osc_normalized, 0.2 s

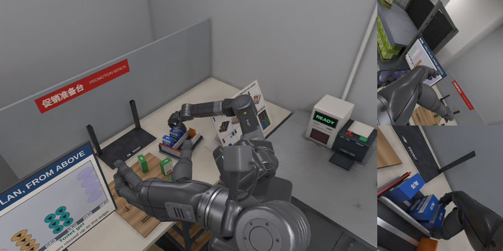R 536 -594 977, -3 -35 -94, 100 -10 0, 64, tips 15 7 124, 24 85 125, 7 86 126, -10 40 63, -22 40 56. L 140 180 1668, 64 -75 -18, -74 -66 10, 96, tips 15 12 123, 21 -106 124, 4 -106 125, -13 -107 122, -28 -104 102. Base. Camera -58 431 1999, 35 -68 -65, -91 -41 -6

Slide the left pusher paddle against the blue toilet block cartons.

[0.000, -0.003, 0.027, 0.000, 0.000, 0.000, -0.33, 0.000, 0.000, 0.000, 0.000, 0.000, 0.000, 0.000, 0.000, 0.000, 0.002, -0.002, 0.008, 0.000, 0.000, 0.000, 0.000, 0.000, 0.000, 0.000, 0.000, 0.000, -1.00, 0.000, 0.000, 0.000, 0.000, 0.000, 0.000, 0.000, 0.000, 0.000, 0.000, 0.000, 0.000, 0.000, 0.000, 0.000, 0.000, 0.000, 0.000]
